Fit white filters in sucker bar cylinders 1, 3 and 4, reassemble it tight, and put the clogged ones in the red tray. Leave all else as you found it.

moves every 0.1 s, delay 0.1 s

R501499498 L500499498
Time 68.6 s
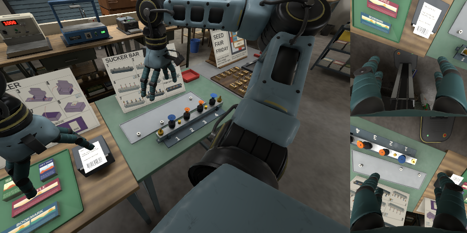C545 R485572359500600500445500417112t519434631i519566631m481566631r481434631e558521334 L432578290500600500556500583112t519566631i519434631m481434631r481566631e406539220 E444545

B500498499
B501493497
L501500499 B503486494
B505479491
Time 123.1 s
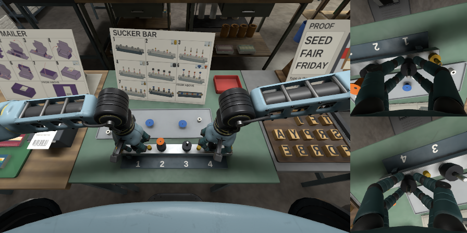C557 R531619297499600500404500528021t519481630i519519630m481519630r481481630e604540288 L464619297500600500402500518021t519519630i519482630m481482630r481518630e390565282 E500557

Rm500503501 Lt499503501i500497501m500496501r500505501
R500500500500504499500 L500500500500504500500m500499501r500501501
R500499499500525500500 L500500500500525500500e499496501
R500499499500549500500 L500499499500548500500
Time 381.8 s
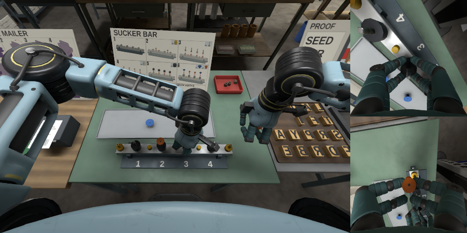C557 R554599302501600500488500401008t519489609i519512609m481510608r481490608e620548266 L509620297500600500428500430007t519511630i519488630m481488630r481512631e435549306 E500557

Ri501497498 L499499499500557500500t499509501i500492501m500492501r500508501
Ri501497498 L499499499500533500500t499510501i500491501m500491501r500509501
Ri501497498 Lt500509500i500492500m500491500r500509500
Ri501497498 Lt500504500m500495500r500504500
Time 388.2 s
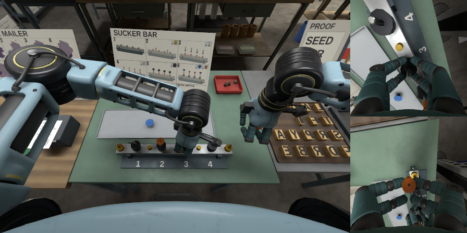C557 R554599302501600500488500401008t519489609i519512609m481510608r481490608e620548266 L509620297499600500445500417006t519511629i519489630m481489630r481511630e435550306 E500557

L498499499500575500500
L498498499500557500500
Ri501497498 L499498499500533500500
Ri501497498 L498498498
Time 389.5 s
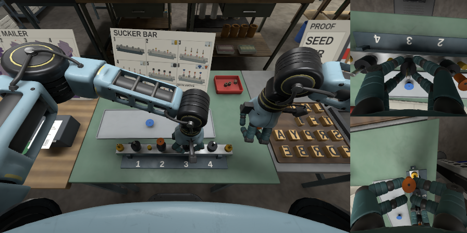C557 R554599302501600500488500401008t519489609i519512609m481510608r481490608e620548266 L509620297500600501400500496020t520518630i519482630m481484630r481516630e435549306 E500557

Ri501497498 L500498499i500496500m500496500r500503500
Ri501497498 L499493499i500499500
Ri501497498 L499485499i500501500m500501500
Ri501497498 L499474499
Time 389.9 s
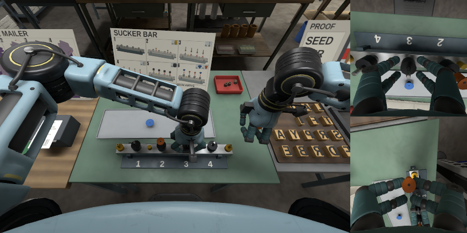C557 R554599302501600500488500401008t519489609i519512609m481510608r481490608e620548266 L509619297500600500400500496033t519524631i519475631m481475631r481524631e435548306 E500557

Ri501497498 L499468499
Ri501497498 L499470499
Ri501497498 L499479499
Ri501497498 L499488499
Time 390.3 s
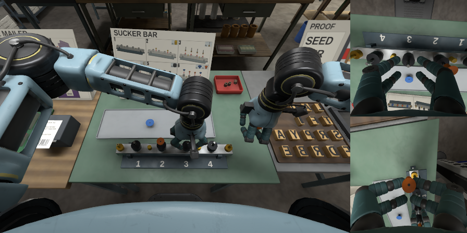C557 R554599302501600500488500401008t519489609i519512609m481510608r481490608e620548266 L509610298500600501400500496032t518524631i519476631m481476631r481524631e434544306 E500557

Ri501497498
Ri501497498
Ri501497498
Ri501497498
Ri501497498
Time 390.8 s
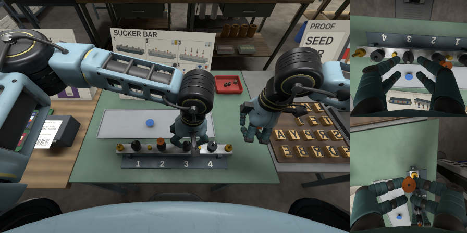C557 R554599302501600500488500401008t519489609i519512609m481510608r481490608e620548266 L509607297500600500400500496032t518524631i519476631m481476631r481524631e433543305 E500557

Ri501497498 Lt500504501i500496501m500496501r500504501
Ri501497498 Lt500516503i500483503m500483503r500516503
Ri501497498 Lt500530503i500469503m500469503r500531503
Ri501497498 Lt500532500i500465500m500465500r500537500
Ri501497498 Lt500527496i500471497m500471497r500529497
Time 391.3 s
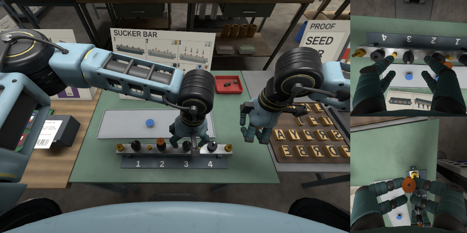C557 R554599302501600500488500401008t519489609i519512609m481510608r481490608e620548266 L509607297500600500400500496073t518545635i519457635m481457635r481543634e434543305 E500557

Ri501497498 Lt500515496
Ri501497498
Ri501497498 Li500497499r500503499
Ri501497498 Lt500498500i500503500m500503500r500497500
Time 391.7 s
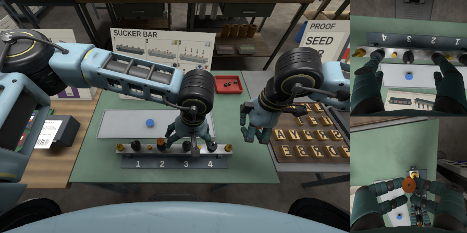C557 R554599302501600500488500401008t519489609i519512609m481510608r481490608e620548266 L509607297500600500400500496112t518565631i519435631m481435631r481565631e434543305 E500557

Ri501497498 L498495500500492500500t500487500i500512500m500512500r500488500
Ri501497498 L497489501500481500500r500488500
Ri501497498 L495487503500463500500t500489500i500511500m500511500r500489500e497489498
Ri501497498 L492489505500447500500t500489499i500510499m500510499r500489499
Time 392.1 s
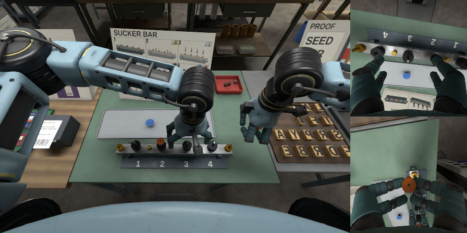C557 R554599302501600500488500401008t519489609i519512609m481510608r481490608e620548266 L508604298500600500403500477091t518553631i519446632m481446631r481554631e433541305 E500557

Ri501497498 L489494508500434500500t500488494i500510499m500511498r500489497
Ri501497498 L486497511500429500500t500488489i500511494m500511493r500489492
Ri501497498 L482499515500427500500t500487486i500512487m500513486r500485485
Ri501497498 L479499517500426500500t500494492i500514485m500507491r500494491
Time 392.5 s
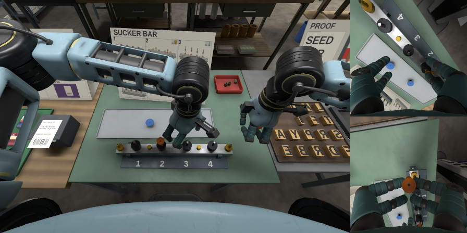C557 R554599302501600500488500401008t519489609i519512609m481510608r481490608e620548266 L505603301499600500439500421067t518539624i519457629m481457628r481542627e430539305 E500557

R494500499i501497498 L477499519501426500500t500494494i500505492m500505492r500495493
R486499498i501497498 L476500520501426500500t500497497i500505494m500506494r500495495e478493494
R470499496i501497498 L475500521501426500500t500498499i500500501m500503499r500497499
R455499495i501497498 L475500521500426500500t500499499i500503497m500503497r500497497
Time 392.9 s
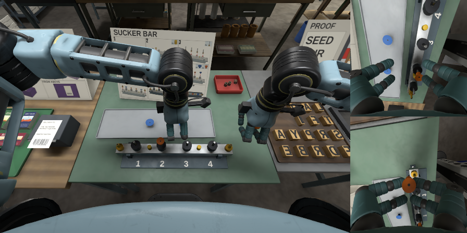C557 R552599302501600500488500401008t519489609i519512609m481510608r481490608e620548268 L498603308500600500521500402049t518532616i519466617m481466618r481534617e423538303 E500557

R441500494i501497498 L475500521500426500500t500497499i500504499m500503499r500497499
R433502493i501497498 L475500521500427500500t500499499i500502497m500502497r500498498
R429510493i501497498e445501556 L475504521501427500500e483496493
R428520492i501497498 L475512521501426500500t500501500r500500499
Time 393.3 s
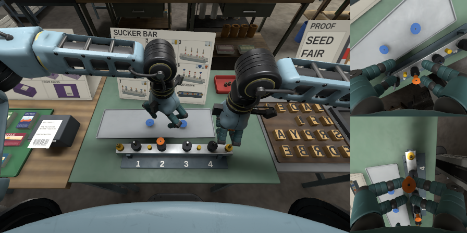C557 R533599300502600500488500401008t519489609i519512609m481510608r481490608e609549284 L490603315500600499588499452045t518530615i519469616m481469616r481531616e416536301 E500557

R430528492i501497498 L476527520500426500500
R435530492i501497498 L477542520500426500500
R449525493i501497498 L479551518500427501500
R466517495i501497498 L482552516501427501500e498521502
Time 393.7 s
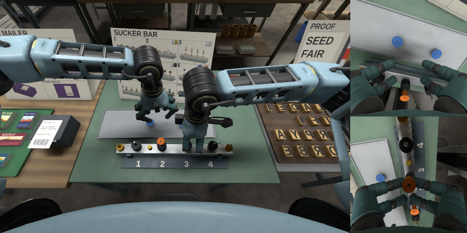C557 R510608298502600499488499401008t519489609i519512609m481510608r481490608e588551300 L482613323501600499593500536046t518531615i519469615m481469615r481531615e412538299 E500557

R480510497i501497498 L485547512501427501500e500518502
R489506498i501497498 L489539509501428500500e500515501
Ri501497498 L492528506501440500500
Ri501497498 L495517504501457500500
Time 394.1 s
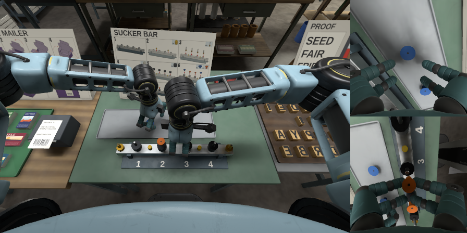C557 R503612297502600499488500401008t519489609i519512609m481510608r481490608e578554303 L477628327501600499535500594046t518531615i519469615m481469615r481531615e411545299 E500557

Ri501496498m500499500r500501500 L497509502501473500500
Ri501496498 L499505500501484500500
Ri501495497m500499499 L500503500500491500500
Ri501495497 L500501499
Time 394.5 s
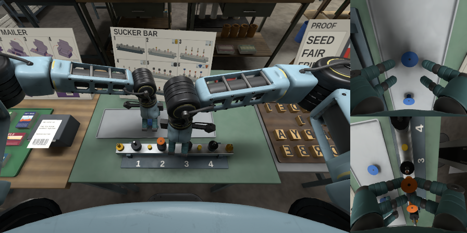C557 R502611297501600500488500401009t519488609i519513610m481509608r481491608e578554303 L476631328501600500501500600046t518531615i519469615m481469615r481531615e411547299 E500557

Ri501495497
Ri501495497
Ri501496497
Ri501496497m500501501
Ri501495497
Ri501495497
Ri501495497
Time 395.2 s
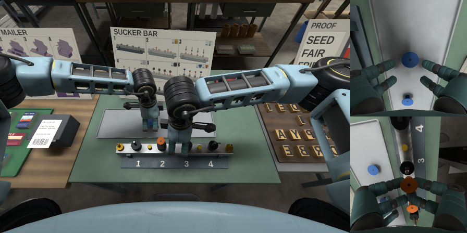C557 R503611297501600500488500401010t519488610i519514610m481509608r481491608e578554303 L476631328501600500500500600046t518531615i519469615m481469615r481531615e411547299 E500557

Ri501495497
Ri501495497
Ri501495497m500499500
Ri501495497
Ri501495497
R501500499i502495497 L501499499
Ri501495497
Ri501495497m500501500
Ri501495497
Ri501495497r500499500
Ri501495497
Ri501495497
R501500499i501495496m500499499r500501499 L501502499
R504500499i501494496 L501506500
R506501499t500503498i501494496 L501511501
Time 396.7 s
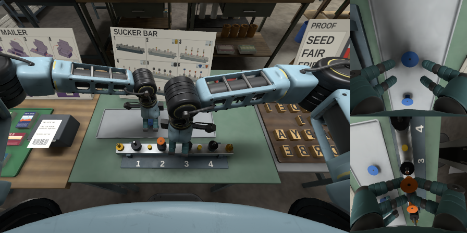C557 R503612297501600500488500401010t519488610i519513609m481509607r481491607e579554303 L476632328501600500500500600046t518531615i519469615m481469615r481531615e412547300 E500557

R507501500i501494497 L501517501
R506502500i501494497 L501520500t500493494i500507494m500507494r500493494
R504503500i501494497 L501517500t500491494i500510494m500510494r500491494
R501504499i501494497 L500511500t500491495r500491495
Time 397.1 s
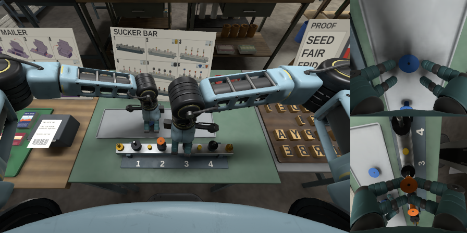C557 R505612298501600500488500401010t519488610i519513610m481509607r481491607e580554303 L477637329501600499500501600040t519527612i519472613m481472613r481528613e413549300 E500557

R500505499i501494497 L500506499t500490499i500509498m500509498r500491498
R500505499i501494497 L500504499t500488500i500512499m500512499r500489499
R500505499i501494497 Lt500499499i500503498m500503498r500497498
R500505499i501494497 L500502499t500498500i500502500m500502500r500497500
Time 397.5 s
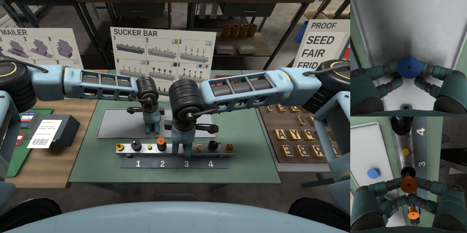C557 R505614298501600500488500401010t519488610i519513610m481509607r481491607e580555302 L477640329501600500500500600015t519515609i519484609m481484609r481517609e414551301 E500557

R500504499i501494496 L500502499t500498500i500503500m500503500r500497500
R500503499i501495496 L500502499t500496499i500504499m500504499r500496499
Ri501495496 Lt500495497i500507496m500507496r500494496
Ri501495497 Lt500495497i500507495m500507495r500493495
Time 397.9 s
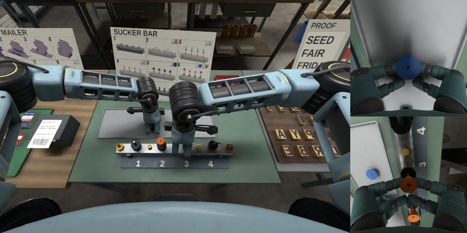C557 R505615298501600500488500401010t519488610i519513610m481509607r481491607e580556303 L477640329501600500500500600011t519513608i519486608m481486608r481514608e414551301 E500557

Ri501494497 Li500506496
Ri501494497r500501500 Li500506497m500504498r500496498
Ri502494497 Lt500496499i500507497m500502500r500498500
Ri502494497
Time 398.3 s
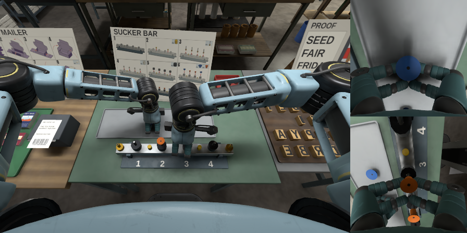C557 R505615298501600500488500401010t519488610i519513610m481509607r481492607e580556302 L477641329501600500500500600009t519512607i519487607m481493604r481508604e414552301 E500557

Ri502494497
Ri502495497
Ri502495497r500499500
Ri502495497
Ri502495497
Ri502495497 L500500498
Ri502495497 L500497498
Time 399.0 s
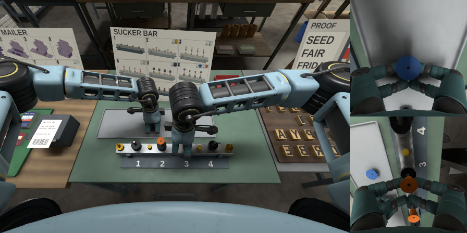C557 R505615298501600500488500401010t519488610i519513610m481509607r481491607e580556302 L477640329501600500500500600009t519512608i519487608m481493605r481508605e414552301 E500557

Ri502495496 L500492499
Ri502494496 L500485499
Ri502494497 L500481499
Ri502494497r500501500 L500482499
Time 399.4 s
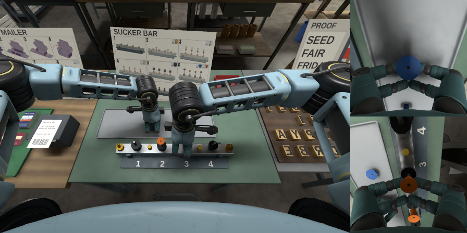C557 R505615298501600500488500401010t519488610i519513610m481509607r481491607e580556302 L477638329501600500500500600009t519512608i519487608m481493605r481508605e413551300 E500557

Ri502494497 L500487499
Ri502494497 L501492499
Ri502494497
Ri502495497
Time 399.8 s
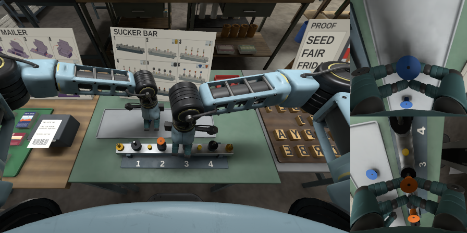C557 R505615298501600500488500401010t519488610i519513610m481509607r481492607e580556302 L477633329501600500500500600009t519512608i519487608m481493605r481508605e412548300 E500557

Ri502495496r500499500 L500499499
Ri502495496
Ri501496497
R501502499t500501499i501498499
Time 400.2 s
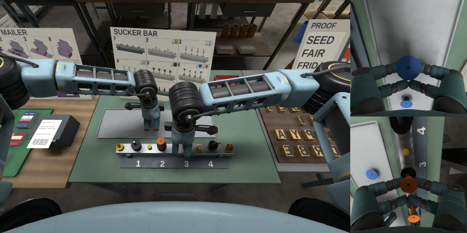C557 R505615298501600500488500401010t519488610i519513610m481509607r481491607e580556302 L477633329501600500500500600009t519512608i519487608m481493605r481508605e412548300 E500557

R501504499t500499500i500501500m500501500
Rt500497500i500503500m500503500r500498500
R500501499t500495500i500505500m500505500r500496500
Rt500487500i500513500m500514501r500485501
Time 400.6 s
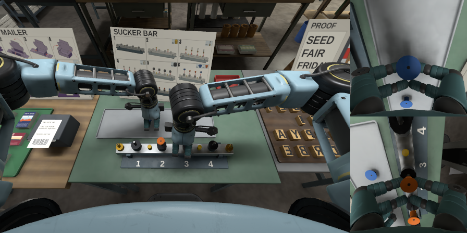C557 R505617298501600500488500401014t519486610i519516610m481510607r481490607e580556302 L477633329501600500500500600009t519512608i519487608m481493605r481508605e412548300 E500557

Rt500489500i500510500m500514502r500486502
R500499499t500493500i500507500m500511502r500488502
Ri500502500
R500494499r500497501
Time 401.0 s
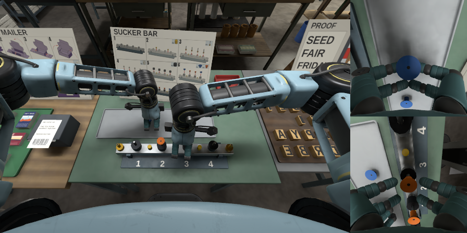C557 R505616298501600500488500401035t519475610i519526610m481523609r481477609e580556302 L477633329501600500500500600009t519512608i519487608m481493605r481508605e412548300 E500557

R500487499
R500480498
R500477496
R500481490
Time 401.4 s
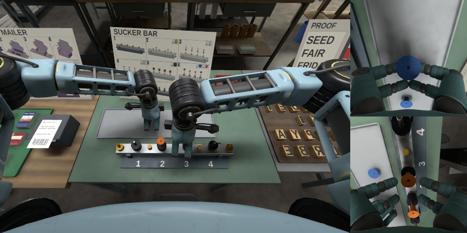C557 R505611297501600500488500401035t519475610i519526610m481525609r481475609e581554302 L477633329501600500500500600009t519512608i519487608m481493605r481508605e412548300 E500557

R500490481e498493501
R500502479
R500511483
R500515490
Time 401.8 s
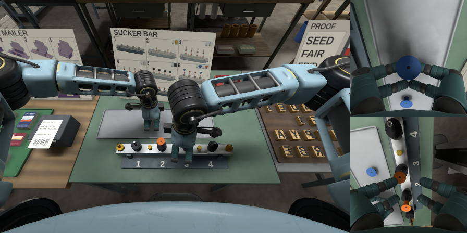C557 R505610293501600500488500401035t519475610i519526610m481525609r481475609e580553303 L477634329501600500500500600009t519512608i519487608m481493605r481508605e412549300 E500557

R500515496
R500511499
R500510500
R500509499
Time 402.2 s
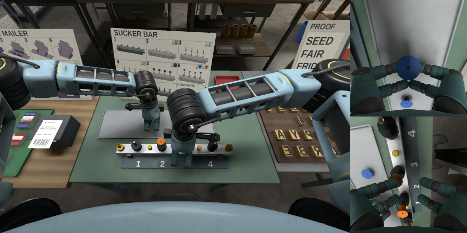C557 R505613292502600501488501401033t519477607i519526610m481525609r481475609e579555303 L477634329501600500500500600009t519512608i519487608m481493605r481508605e412549300 E500557

Rt500497503
hold
Rt500496504
hold
Rt500495505
R501506499 L500497500
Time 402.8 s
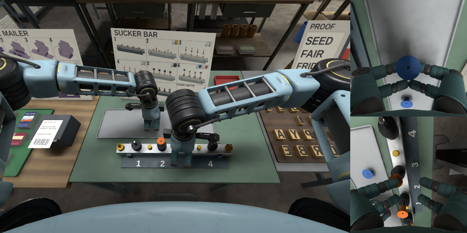C557 R505614292502600502488502401033t519477607i519526610m481525609r481475609e579555304 L477634329501600500500500600009t519512608i519487608m481493605r481508605e412549301 E500557

R501500499 L500491500
R501489499t500488510i500505505m500506506r500494506 L500479498500500501500
R503473500t500487511 L500463494500500502500
R510462502t500487509i500505504 L500449484501500505500
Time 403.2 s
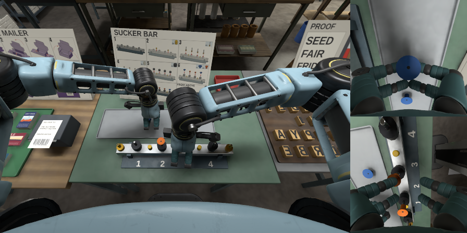C557 R505611291502600501488501401041t519470614i519528612m481527612r481472612e579554303 L477630329500600500500500600009t519512608i519487608m481493605r481508605e412547300 E500557

R522462506t500498502 L498442468501500510500
R536471510t500504497r500499500 L498445453500500515500
R550483515t500506496 L497457440500500519500e515466500
R560492518 L496473437500500520500e523472503
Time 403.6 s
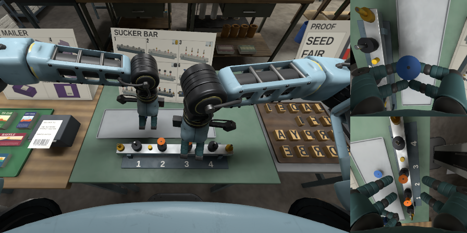C557 R513600294501600500488500401049t519466617i519531615m481531615r481469615e587549300 L476612318490599501500499600009t519512608i519487608m481493605r481508605e411538298 E500557

R562497520 L495488442500500519500
R556499517 L496501454499500515500
R542500513 L497513470499499510500t500495497
R527500508 L497519484
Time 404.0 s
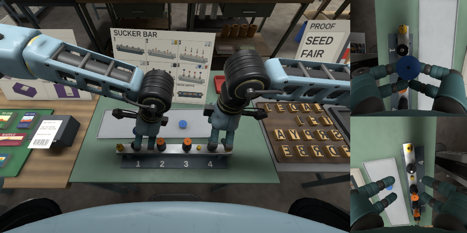C557 R532599301500600500488500401046t519468615i519531615m481531615r481469615e604549288 L474608300470595502501498600009t519512608i519487608m481493605r481508605e417530299 E500557

R514500504 L498517493
L498512497499500501500
L499507499
L499504499
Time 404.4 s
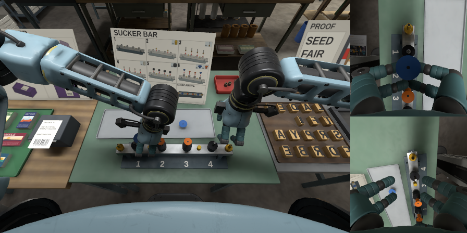C557 R537599302501600500488500401046t519469615i519531615m481531615r481469615e610549282 L474613298467594501500499600009t519512608i519487608m481493605r481508605e421532301 E500557

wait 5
L500500499
hold
hold
Lt500496497i500506496
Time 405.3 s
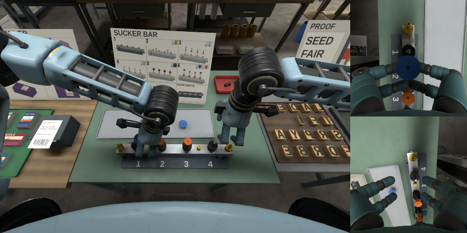C557 R537599302501600500488500401046t519469615i519531615m481531615r481469615e610549283 L474614298467594501500499600009t519512608i519487608m481493605r481508605e421533301 E500557

hold
hold
hold
hold
R499499499 L499500499
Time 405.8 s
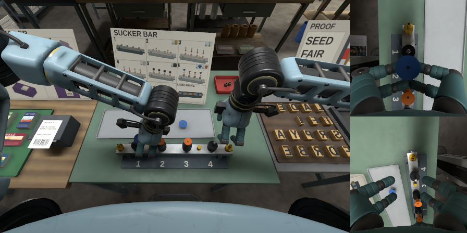C557 R537599302501600500488500401046t519469615i519531615m481531615r481469615e610549283 L473614298467594501500499600009t519511608i519487608m481493605r481508605e421533301 E500557

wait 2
L492500499
R499500499 L486500499
L482501499
L482502499
L488503499
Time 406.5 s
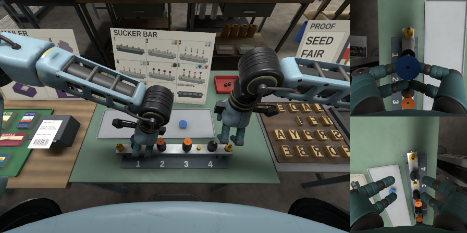C557 R537599302501600500488500401046t519469615i519531615m481531615r481469615e610549283 L470614298467594501500499600009t519511608i519487608m481493605r481508605e418533300 E500557

L493504500
L498505499
L499505499
L500506499i500507496
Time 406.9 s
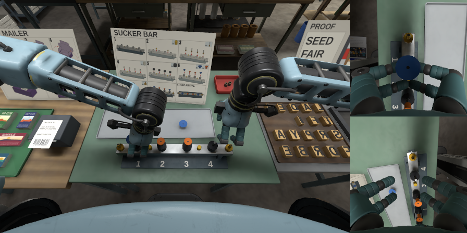C557 R537599302501600500488500401046t519469615i519531615m481531615r481469615e610549283 L467616298467594501500499600009t519511608i519487608m481493605r481508605e415533299 E500557

L500505499
L500505499
hold
hold
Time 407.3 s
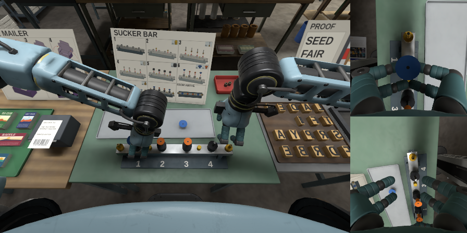C557 R537599302501600500488500401046t519469615i519531615m481531615r481469615e610549283 L467618298467594501500499600009t519511608i519487608m481493605r481508605e416534300 E500557

hold
L499500499
hold
hold
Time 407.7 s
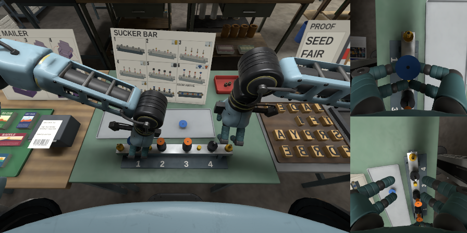C557 R537599302501600500488500401046t519469615i519531615m481531615r481469615e610549283 L467618298467594501500499600009t519511608i519487608m481493605r481508605e416535300 E500557

hold
hold
L500502499t500498499i500504498
L500504499t500500501i500501500
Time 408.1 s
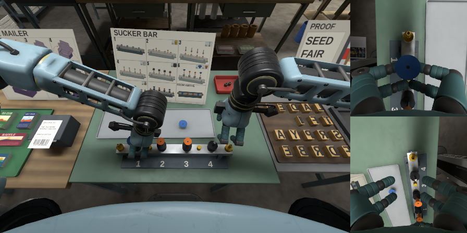C557 R537599302501600500488500401046t519469615i519531615m481531615r481469615e610549283 L467618298467594501500499600009t519511608i519487608m481493605r481508605e416535300 E500557

Lt500502500i500498500m500498500r500502500
Lt500504499i500496499m500495500r500505500
Lt500511499i500490500m500487502r500512502
Lt500520506i500479508m500480509r500520509
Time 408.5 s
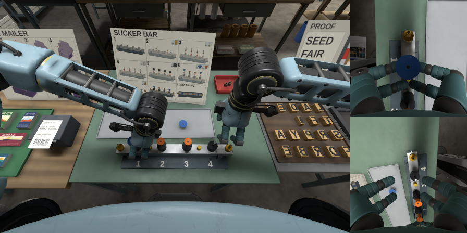C557 R537599302501600500488500401046t519469615i519531615m481531615r481469615e610549283 L467619298467594501500499600013t519514608i519484609m481491605r481509605e416535300 E500557

L499499499t500515507i500486506m500482509r500518509
Lm500487507r500513507
Lt500502502r500507503
hold
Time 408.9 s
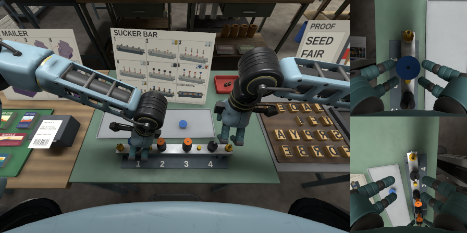C557 R537599302501600500488500401046t519469615i519531615m481531615r481469615e610549283 L467619298467594501500499600045t519531614i519469615m481473613r481528613e416535300 E500557

L500498499m500498501
L500496499
L500491499
L499485499
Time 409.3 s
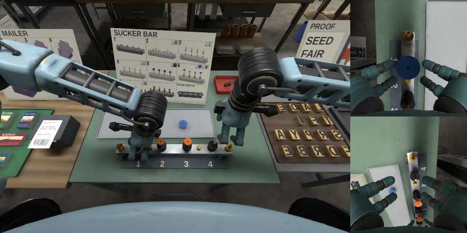C557 R537599302501600500488500401046t519469615i519531615m481531615r481469615e610549283 L467619298467594501500499600046t519531615i519469615m481470615r481531614e416535300 E500557

L499476498
L500471497500500498500
L500475493500500493500
L501484489500500487500
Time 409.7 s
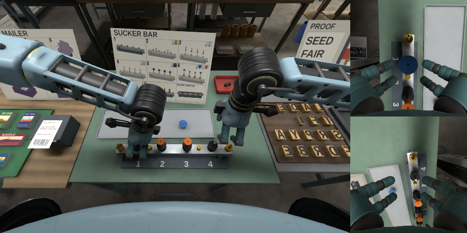C557 R537599302501600500488500401046t519469615i519531615m481531615r481469615e610549283 L467612298468595501500499600046t519531615i519469615m481469615r481531614e414532298 E500557

L501493484499500480500
L501500481499500477500e457510475
L501507482499500479500e463513477
L501513486499500485500e474513484
